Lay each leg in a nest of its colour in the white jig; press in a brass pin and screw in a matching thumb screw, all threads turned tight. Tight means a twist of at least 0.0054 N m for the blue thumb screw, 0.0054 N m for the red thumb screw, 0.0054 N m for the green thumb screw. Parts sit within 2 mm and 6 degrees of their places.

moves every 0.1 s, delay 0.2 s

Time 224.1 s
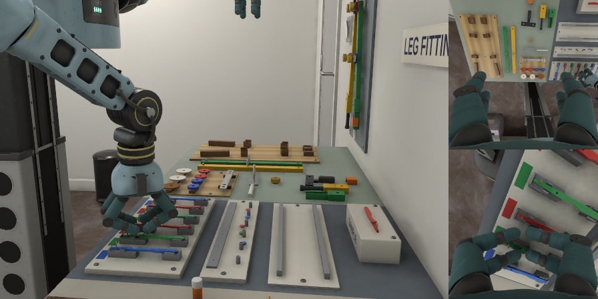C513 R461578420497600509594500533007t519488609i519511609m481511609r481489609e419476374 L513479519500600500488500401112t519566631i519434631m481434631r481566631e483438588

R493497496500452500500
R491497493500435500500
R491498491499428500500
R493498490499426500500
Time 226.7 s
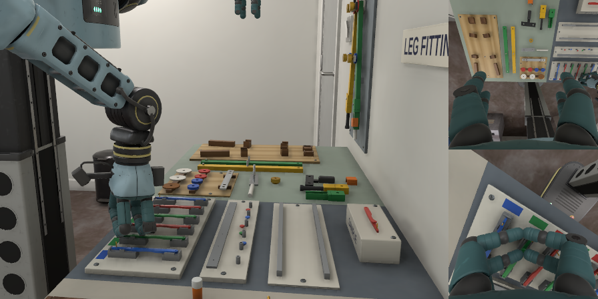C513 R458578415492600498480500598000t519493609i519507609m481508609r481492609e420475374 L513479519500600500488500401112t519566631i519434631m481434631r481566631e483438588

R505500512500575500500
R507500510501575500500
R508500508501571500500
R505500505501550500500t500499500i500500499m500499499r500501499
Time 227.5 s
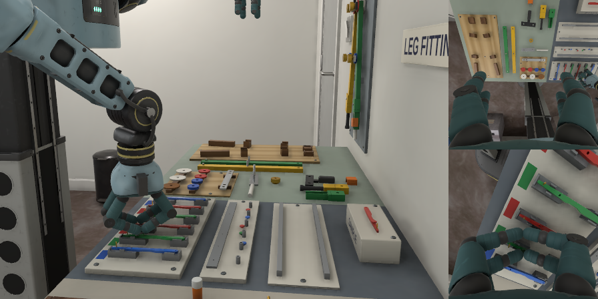C513 R461578420497600508594500534000t519492609i519508608m481509609r481492608e419476374 L513479519500600500488500401112t519566631i519434631m481434631r481566631e483438588

R499500500500496500500
R496499499500476500500
R493497497500452500500
R491497494500435500500
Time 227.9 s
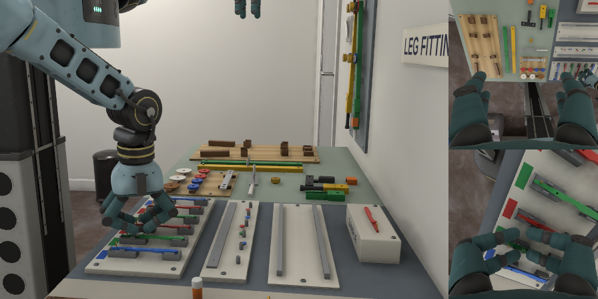C513 R461578420496600508592500540007t519488609i519512609m481512609r481488609e419476374 L513479519500600500488500401112t519566631i519434631m481434631r481566631e483438588

R491497492500428500500
R493498490500426500500e505496500
R496499489500425500500
R499500488500425500500
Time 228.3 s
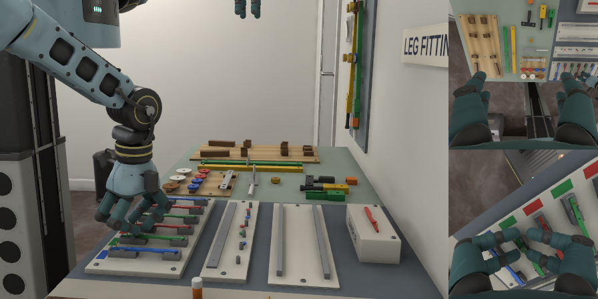C513 R458578418492600504546500589008t519488609i519512609m481512609r481488609e419475374 L513479519500600500488500401112t519566631i519434631m481434631r481566631e483438588

R501501488500425500500
R504501489500425500500
R505502491500429500500t500505499i500495500m500495500r500505500
R504501495499449500500
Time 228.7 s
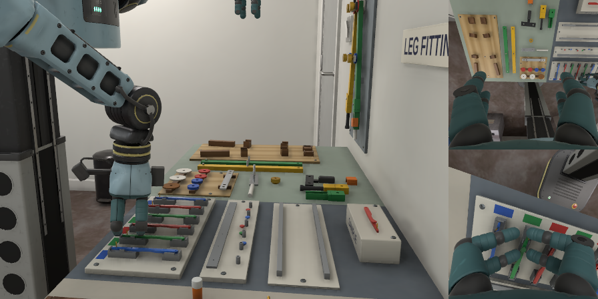C513 R458578413492600497460499592008t519488609i519512609m481512609r481488609e420474374 L513479519500600500488500401112t519566631i519434631m481434631r481566631e483438588

Rt500505499
Rt500505500i500495500m500495500r500505500
Rt500501500i500499499m500498499r500501499
Rt500500499i500499498m500498498r500502498
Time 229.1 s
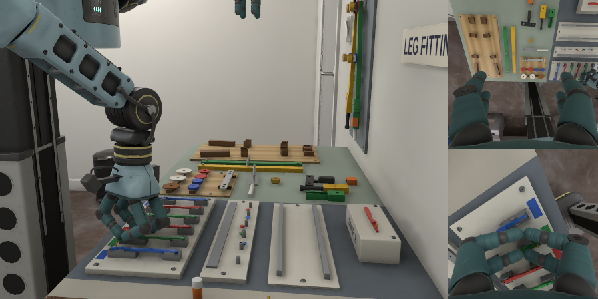C513 R460578411495600493418500557000t519493609i519507609m481508609r481492609e420475374 L513479519500600500488500401112t519566631i519434631m481434631r481566631e483438588

R499500501500504500500i500499498
R497500503500524500500t500500499
R494500506500548500500
R493500510500565500500
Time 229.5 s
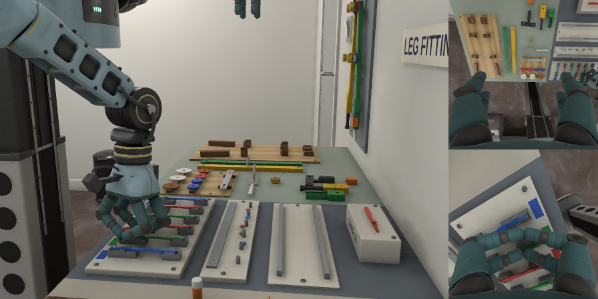C513 R460578411495600493420500559000t519493608i519507608m481508609r481492609e420475374 L513479519500600500488500401112t519566631i519434631m481434631r481566631e483438588

R494500512500572500500
R496500513500574500500
R499500513500575500500e501500500
R502499512500575500500
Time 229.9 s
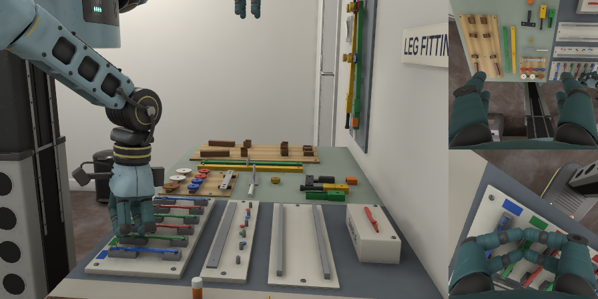C513 R458578415491600498480500598000t519493608i519507608m481508609r481492609e420476374 L512479519500600500488500401112t519566631i519434631m481434631r481566631e483438588

R505499511500575500500
R507500510500575500500
R508500508500571500500
R505500506500550500500t500499500i500501500m500500499r500500499
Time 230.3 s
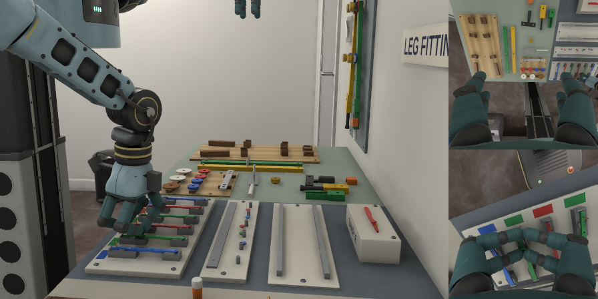C513 R459578419494600506571500571000t519493608i519507608m481508609r481492609e420476374 L513479519500600500488500401112t519566631i519434631m481434631r481566631e483438588

R503499503501527500500t500497501i500503501m500502500r500498500
Rt500495501i500505501m500504501r500496501
Rm500504501r500496501
hold
